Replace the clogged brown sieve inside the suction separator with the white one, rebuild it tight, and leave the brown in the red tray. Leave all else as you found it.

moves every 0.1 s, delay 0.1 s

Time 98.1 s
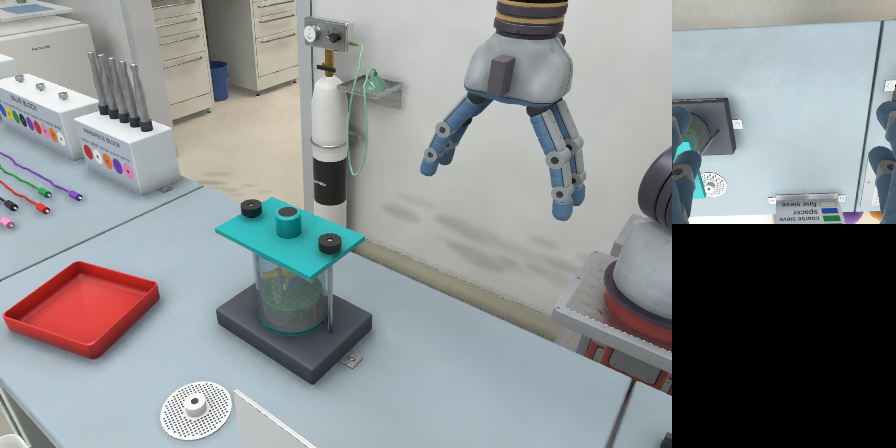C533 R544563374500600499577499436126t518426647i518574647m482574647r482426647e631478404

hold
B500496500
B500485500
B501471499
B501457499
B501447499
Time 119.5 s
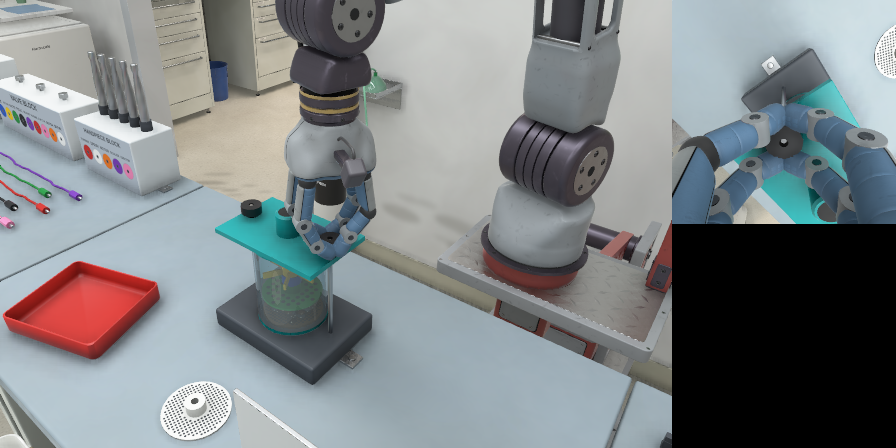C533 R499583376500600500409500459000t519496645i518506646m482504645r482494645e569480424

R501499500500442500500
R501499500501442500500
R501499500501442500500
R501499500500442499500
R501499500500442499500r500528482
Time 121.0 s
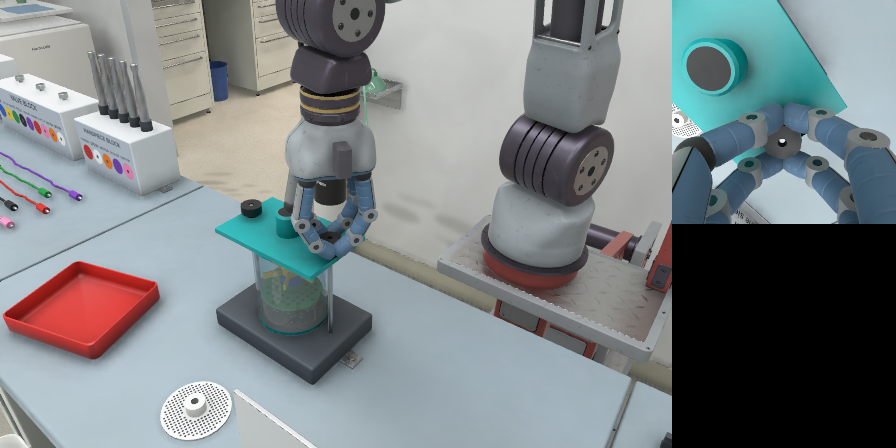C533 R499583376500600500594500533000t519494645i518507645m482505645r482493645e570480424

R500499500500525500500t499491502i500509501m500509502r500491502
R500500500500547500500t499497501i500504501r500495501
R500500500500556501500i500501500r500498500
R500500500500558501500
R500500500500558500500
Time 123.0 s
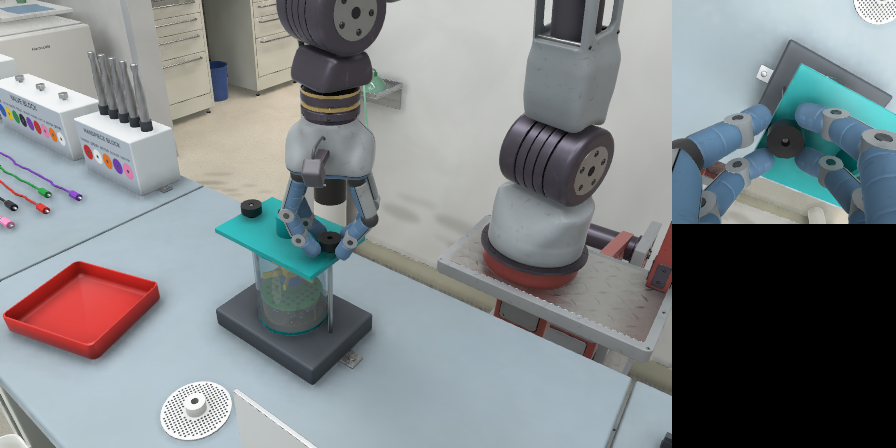C533 R499583376500600500404500527016t518484647i518516647m482516647r482484646e570480424

R500500500500557500500
R500500500500557501500
R500500500500558501500
R500500500500558501500
R500500500500558500500
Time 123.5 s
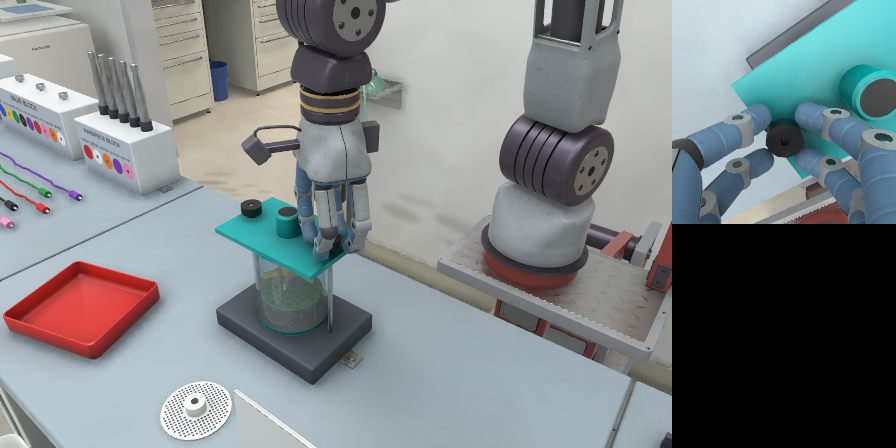C533 R499583376500600500475500597016t518484647i518516647m482516647r482484646e570480424

R500500500500558500500
R500500500500557500500
R500500500500550501500t500503500i500497500m500497500r500502500
R500500500500532501500t500505500i500495500m500495500r500504500
R500500500500515500500t500505500i500495500m500495500
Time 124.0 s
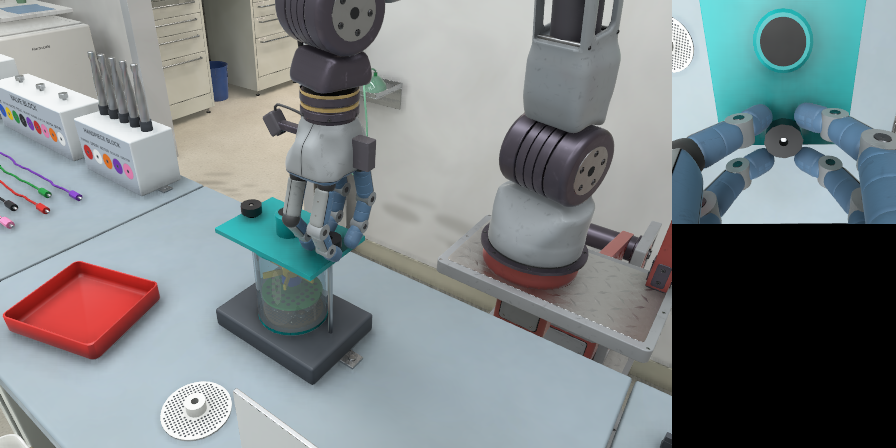C533 R499583376500600500565500576013t518485647i518515647m482515647r482485646e570480424

R500500500500505500500t500505500i500495500m500495500r500504501
Rt500506500i500495500m500495500r500504501
R500500500500500500500t500506500i500495500m500495500r500505500
R500500500t500506500i500494500m500495500r500506500
R500500500500491500500t500504498i500495498m500496498r500505498
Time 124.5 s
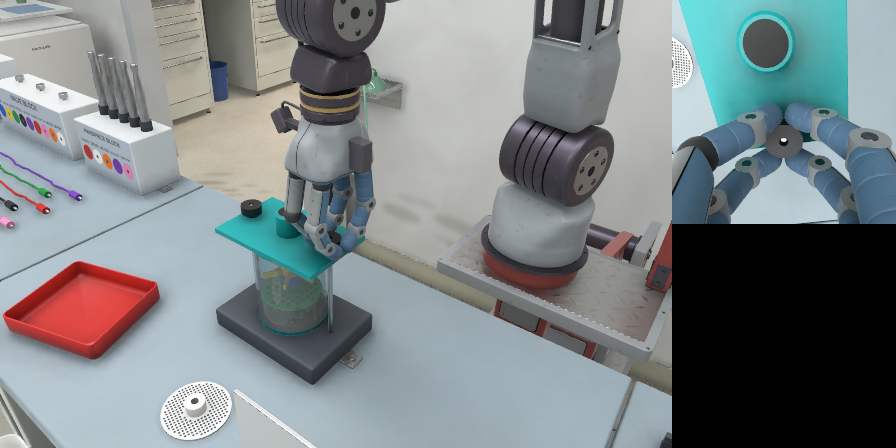C533 R499583376500600500571500570000t518492648i518508647m482508647r482491647e570480424

R500500500500470500500t500512494i500484492m500484492r500516493
R500500500500452499500t500518490i500476486m500476487r500523487
R500499500500444499500t500518491i500475486m500476487r500524487
R500499499500442500500t500518491i500474486m500476487r500525486
R501499499500442500500t499516491i500474485m500477486r500525485
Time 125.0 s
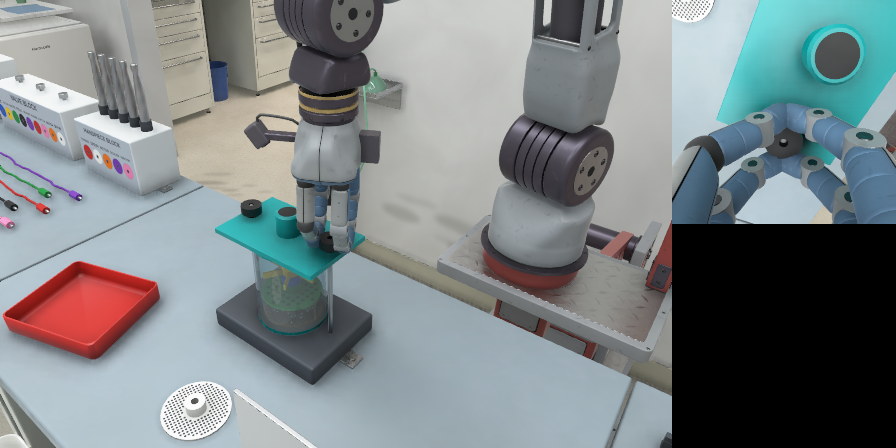C533 R499583376500600500510500599000t519499645i518505646m482502645r482495646e569480424

R500499500500442500500t499518489i500470481m500474483r500528482
R500499500500442499500t499518489i500468479m500473482r500530481
R500499500500442499500
R500499500500442500500
R500499500500442500500
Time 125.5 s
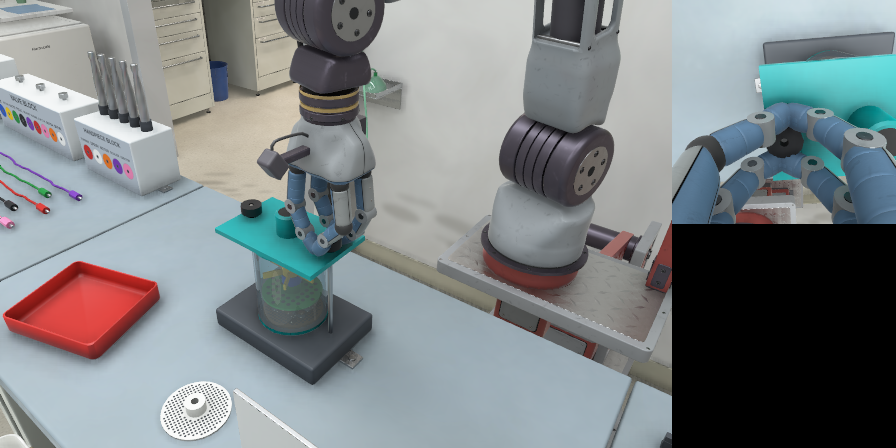C533 R499583376500600500419500558000t520500645i518506647m482501645r482495646e569480424

R500499499500442499500t499514492i500473484m500478487r500525485
R500499499500442499500t499513493i500475485m500480488r500523486
R500499499500443500500t499515491i500471482m500477485r500526484
R501499499500443500500t499517490i500469480m500474483r500529482
R501500499500442500500t499518489i500467479m500473482r500531480
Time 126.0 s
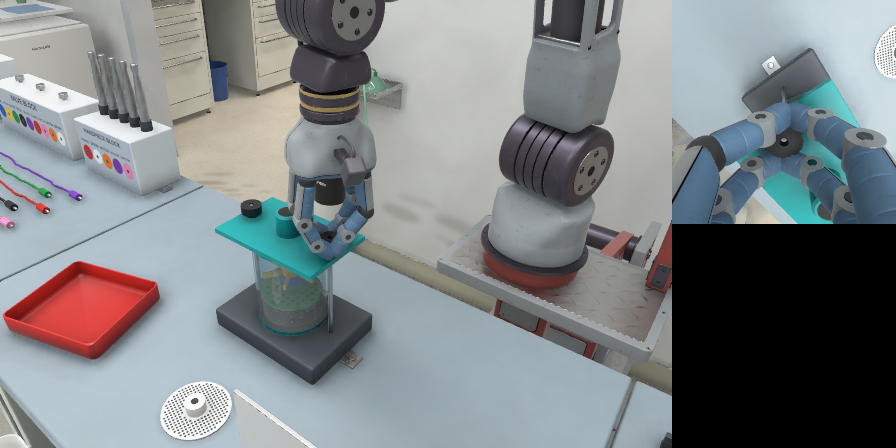C533 R499583376500600500409500459000t520500645i518506647m482501645r482495646e570480424

R500499499500442499500
R501499499501442499500
R501500499501442500500
R501500500500442500500i500467478
R501499500500442499500
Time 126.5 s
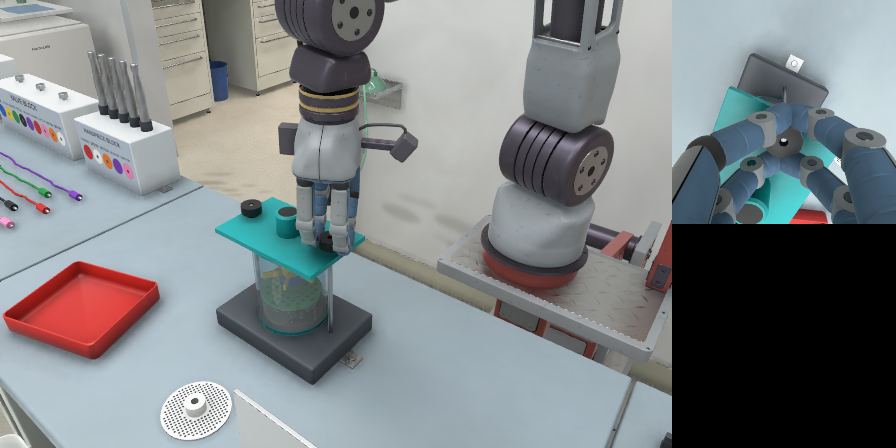C533 R499583376500600500490500401000t520500644i518507648m482501645r482494647e569480424

R501500500500442499500
R501500500500442500500
R501499500500442500500
R501500500501442500500
R501500500500443500500
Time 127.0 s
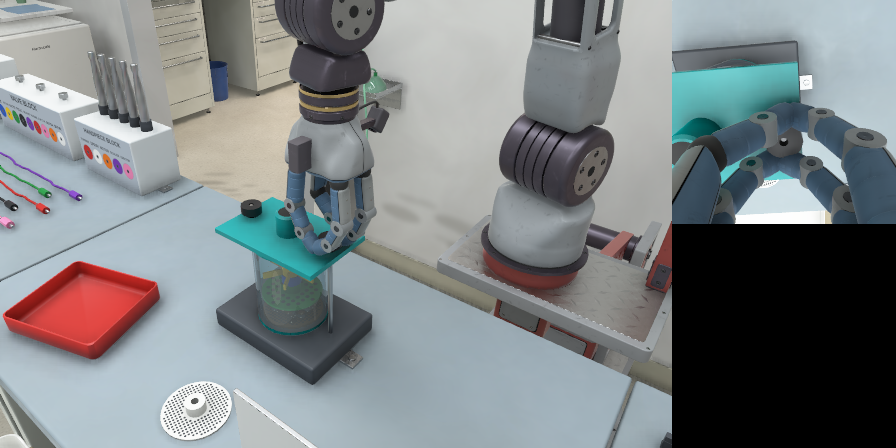C533 R499582376500600500581500441000t520502643i518507648m482501645r482493647e570480424

R501500500500443500500t499514491i500468479m500475483r500531480
R501500500500442499500t499504497i500479488m500487492r500519489
R500500500501449499500t499490502i500497496m500505500r500502497
R500499500500468500500t499483503i500506498m500515502r500493499
R500499500500493501500i500509500
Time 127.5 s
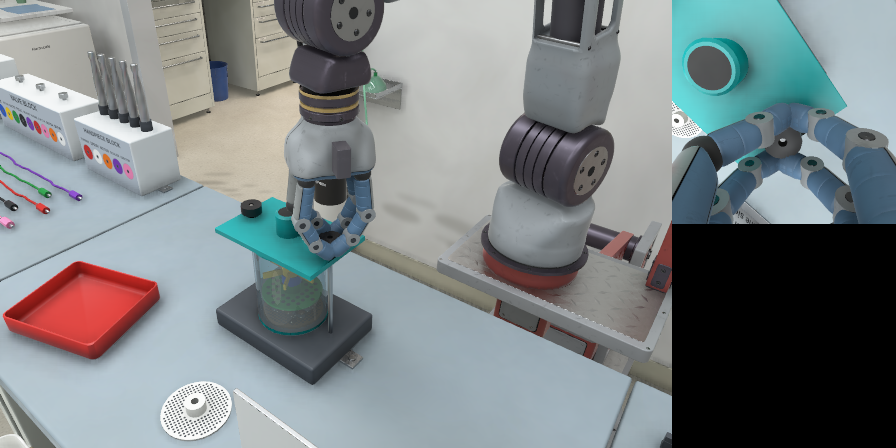C533 R499583376501600500594499533000t520498644i518507646m482502644r482493646e569480424

R500499500500525500500t499487503i500509501m500514503r500491501
R500500500500547500500t499495501m500507501r500496500
R500500500500556500500t499499500i500501500m500502500r500499500
R500500500500557501500t500502500m500499500
R500501500500558501500t500502500
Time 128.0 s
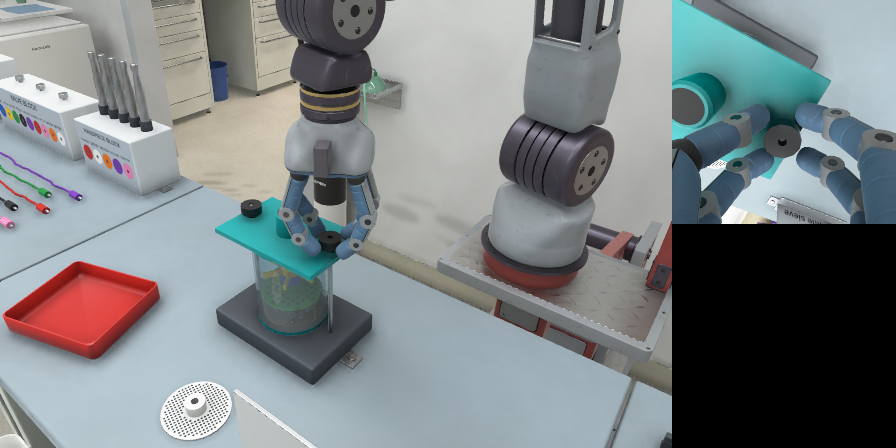C533 R499582376500600500596500473017t518483647i518516647m482517646r482484647e570480424

R500500500500558500500
R500500500500558500500
R500500500500558500500
R500500500500557501500
R499500500500557501500
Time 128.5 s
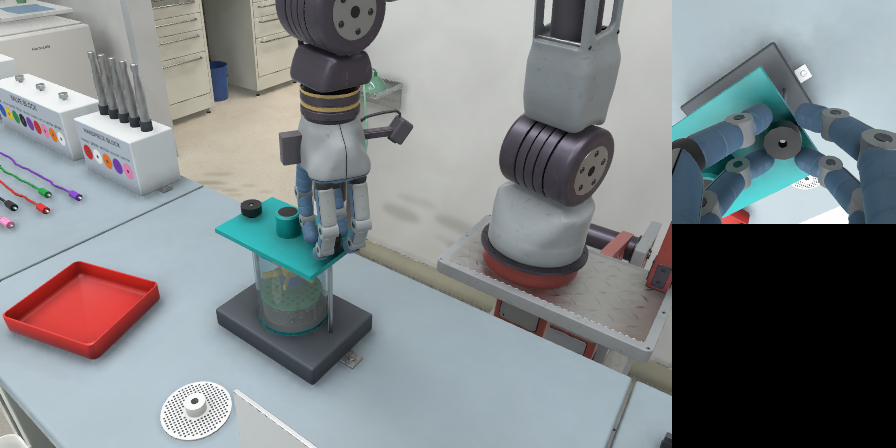C533 R499582376500600500524500403015t518485647i518516647m482516647r482484647e570480424

R500500500499558500500
R500500500499558500500
R500500500500557500500
R500500500500557501500
R500500500500558501500
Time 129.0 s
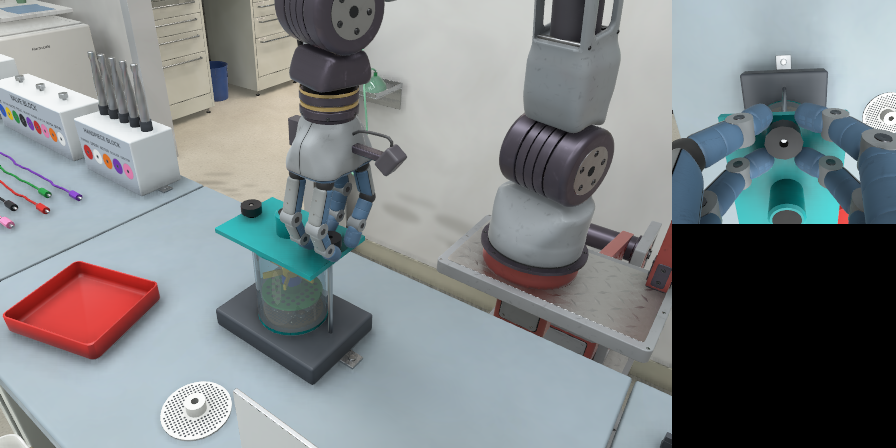C533 R499582376500600500429500430015t518485647i518516647m482515647r482484647e569480424

R500500500500558500500
R500500500500557500500
R500500500500557500500
R500500500500558501500
R500500500500558501500
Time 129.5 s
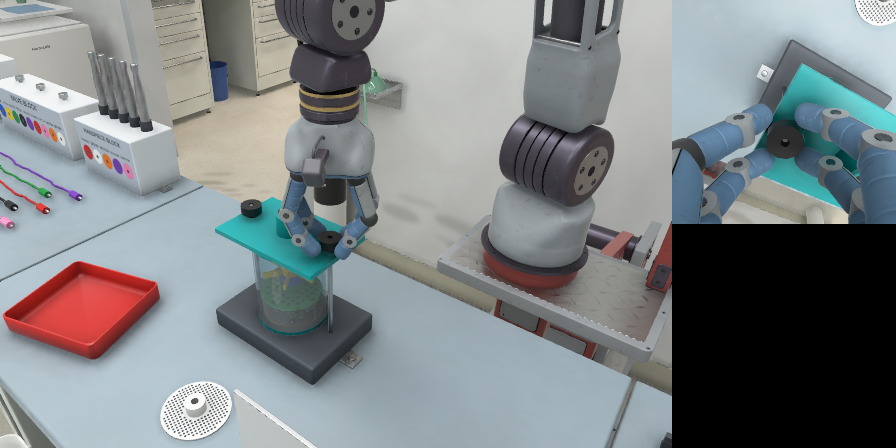C533 R499582376500600500403500526015t518485647i518516647m482515647r482484647e569480424

R501499500500557501500
R500500500500549500500t500503500i500497500m500497500r500503500
R500500500500528500500t500506500i500495500m500495500r500505500
Ri500495500m500495500r500505500
R500500500500501500500t500506500i500495500m500495500r500505500
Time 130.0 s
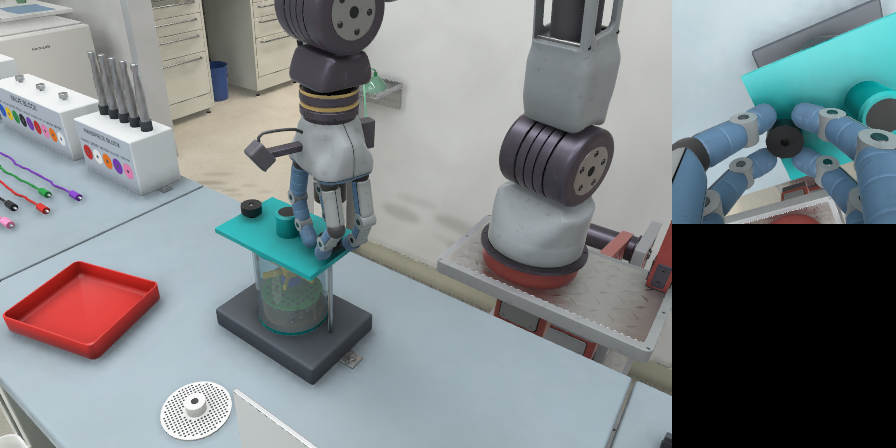C533 R499582376500600500449500586008t518489647i518513647m482512647r482487647e569480424

Rt500506500i500495500m500495500r500505500
Rt500501500i500499500m500499500r500505500
Rr500506500
R500500500500491500500t500509496i500488495m500488495r500511495
R500500500500470500500t500516493i500479490m500479490r500518490
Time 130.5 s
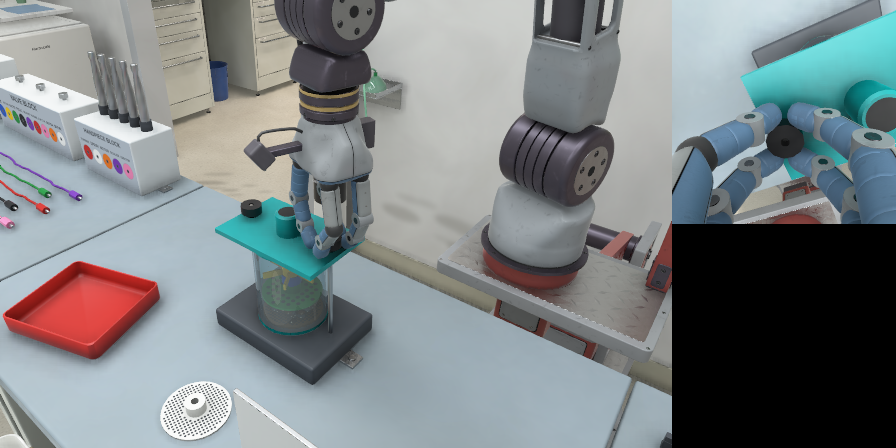C533 R499582376500600500448500585003t519491647i518511647m482510647r482492648e569480424

R500500500500452500500t500514493
R500499500500445500500t499513493i500482490m500481490r500517490
R500499500500443500500t499512494i500483492m500484492r500515492
R500499500500443499500t499513494i500482491m500482491r500517491
R500499500500443499500t499514493i500480490m500480490r500519490
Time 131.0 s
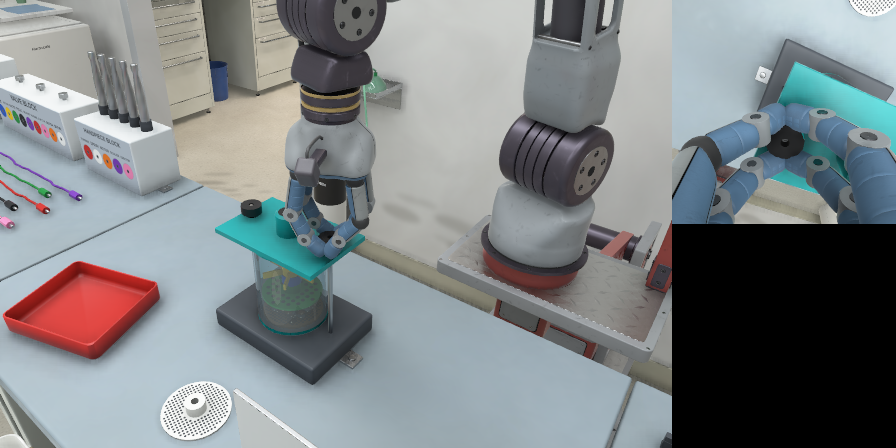C533 R499583376500600500401500514000t519496646i518507646m482506646r482495646e570480424

R500499500500443499500i500479489m500480489r500519489
R500499500500443500500
R500499499500443500500
R500499499500443500500
R500499499500443499500m500482490r500517491
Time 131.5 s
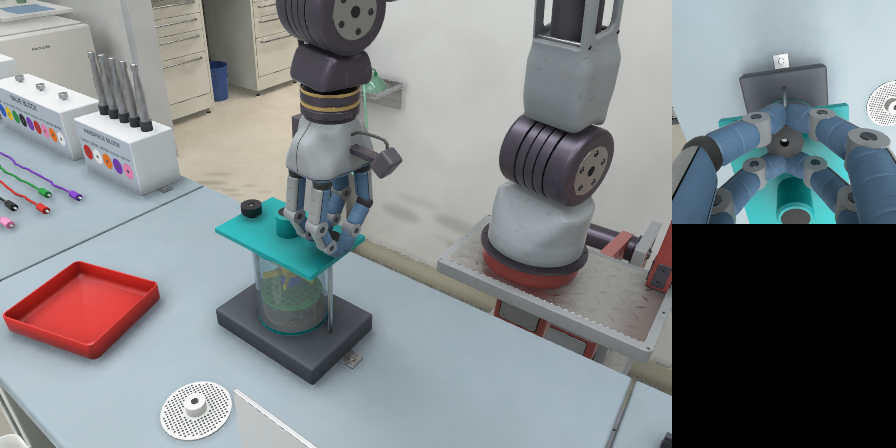C533 R499583377500600500437500422000t519496646i518507646m482503645r482498644e570480424

R501499499500443499500
R501499499500443500500
R501499500500443500500
R501499500500443500500
R501499500501444500500
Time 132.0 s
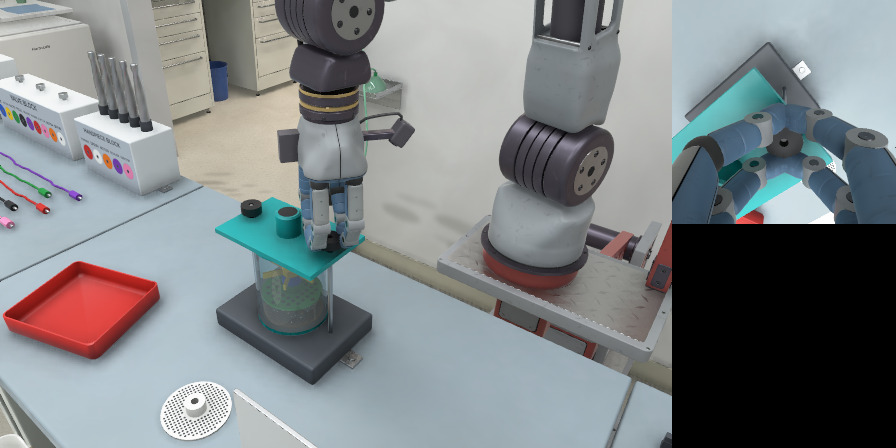C533 R499583376500600500534500406000t519498645i518504645m482503645r482497645e570480424

R501499500501444500500
R501499500500443499500
R501499500500443499500
R500500500500443500500t499511494i500484492m500485492r500515492
R500500500500443500500t499499498i500496497m500497497r500503497
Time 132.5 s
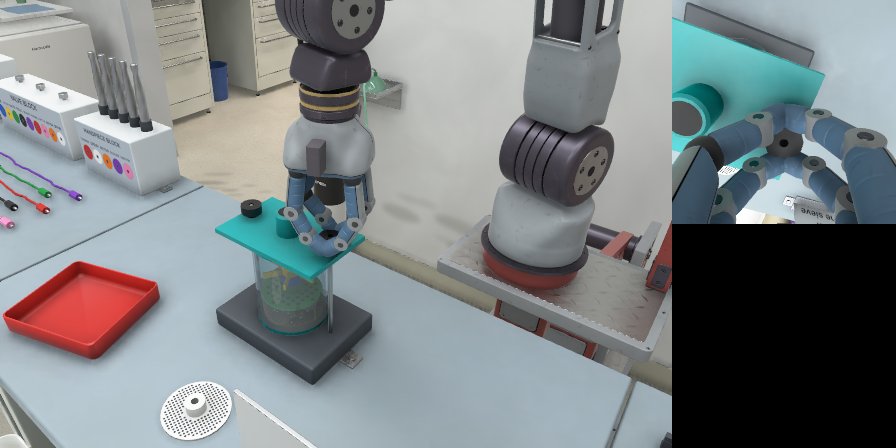C533 R499582376500600500598500480000t519498645i518504645m482503645r482497645e570480424

R500500500500452500500t499484501i500513501m500515501r500486501
R500500500500473500500t499477501i500522502m500523502r500477502
R500500500500491500500t499477501i500524502m500524502r500475502
Rt500488500r500485501
Rt500497500i500505500m500505500r500495500
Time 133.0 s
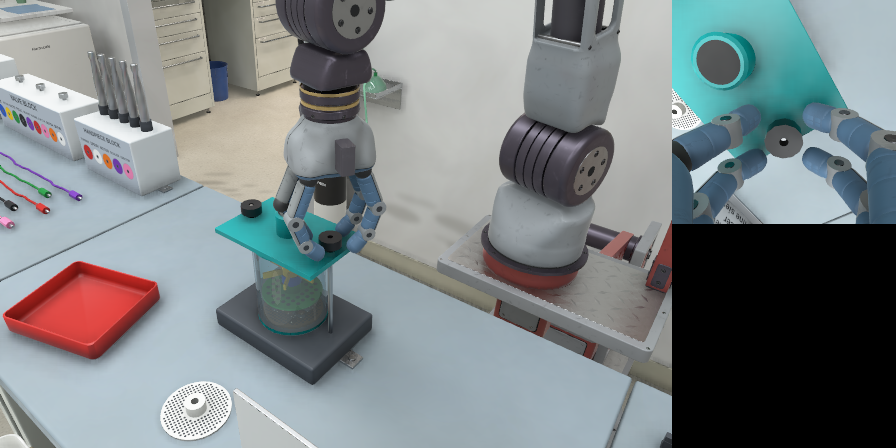C533 R499582376500600500594500535034t518474646i518524646m482524646r482476646e570480424

hold
R501500499
R502500496m500499500
R503500493
R503500492
R503500492t500502500i500498500m500498500r500502500
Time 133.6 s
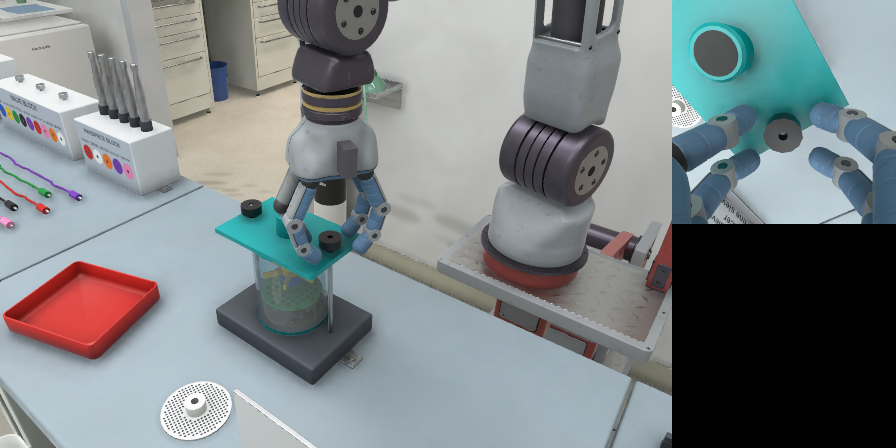C533 R500582375500600500594500534037t518473646i518526646m482526646r482473646e570480424

R502500494t500506500i500494500m500495500r500505500
R501500496t500509500i500491500m500491500r500508500
Rt500504500i500496500m500496500r500509500
Ri500496500m500496500r500504500
Rt500499500i500501500m500496500r500504500
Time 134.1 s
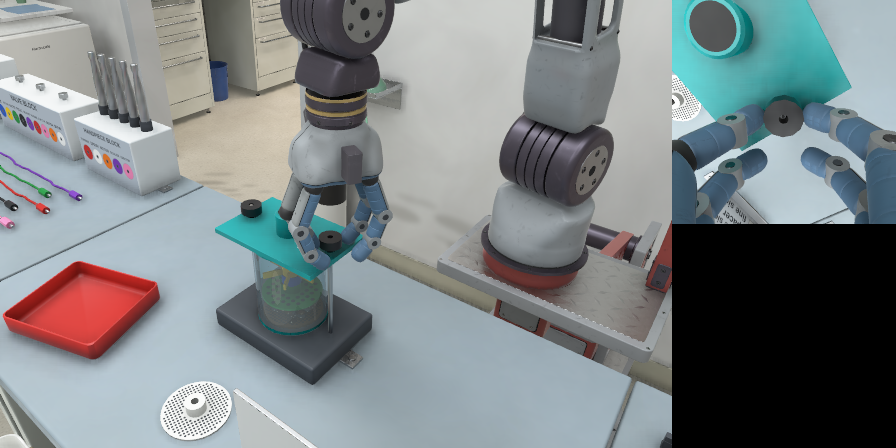C533 R501582372500600500594500534025t518480647i518521647m482520646r482480646e569480423

Rt500506498i500493498m500493498r500505498
Rt500512496i500485495m500486495r500512495
Rt500516494i500478491m500482492r500518492
R500497500r500514494
R500491500t500516494i500478491m500491496
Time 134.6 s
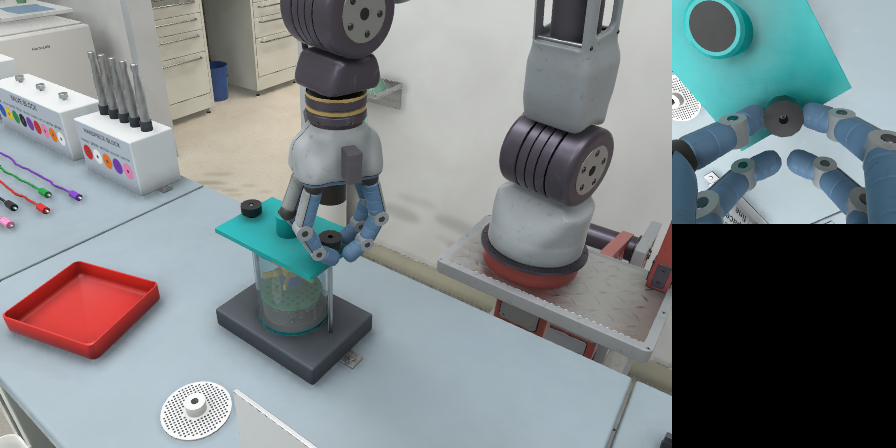C533 R501582372500600500594500534022t518481646i518519646m482507642r482493642e569480423

R501483500500506500500
R503475500500521500500
R508474500500533500500
R516485501500536500500
R523499502500537500500
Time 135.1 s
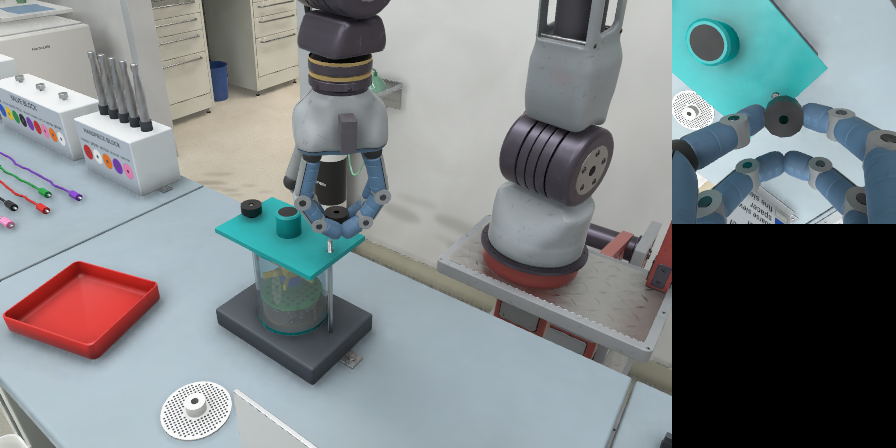C533 R502573372500600500600500509021t518482646i518519646m482506642r482494641e573479426

R528513503500541500500
R529521503500545500500
R527526503500547500500
R525529503500548500500
R522531502500548500500
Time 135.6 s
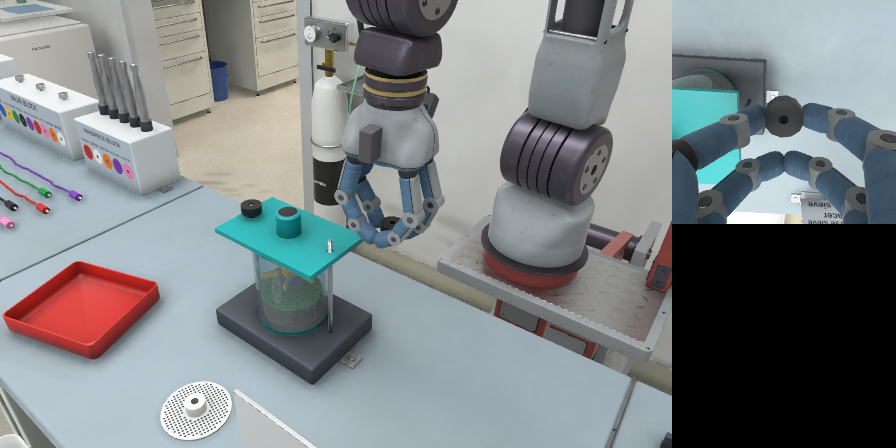C533 R516580374500600500578500438021t518482646i518519646m482506642r482494641e580478430

R519533502499547500500
R515535502499547500500
R511536502500547500500
R508537500500547500500
R505538500499548500500
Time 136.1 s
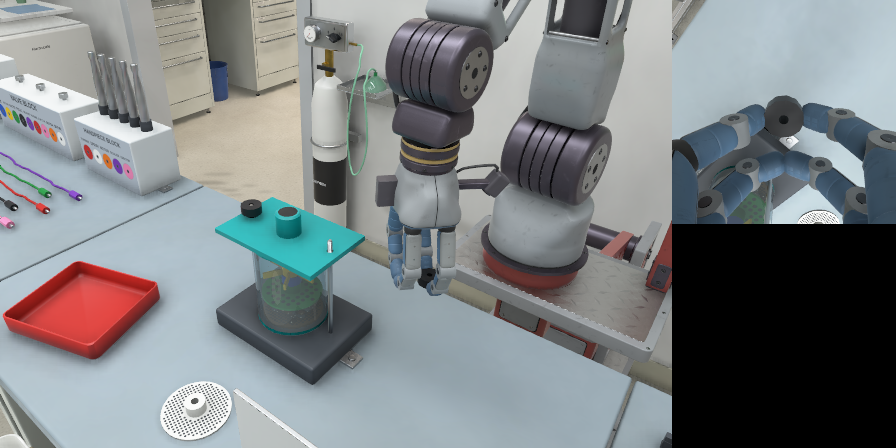C533 R525597375500600500504500400021t518482646i518519646m482506642r482494641e579479428

R502538501499548500500
R500537501500546500500
R500535500500542500500
R501531500500533500500
R501522500499518500500
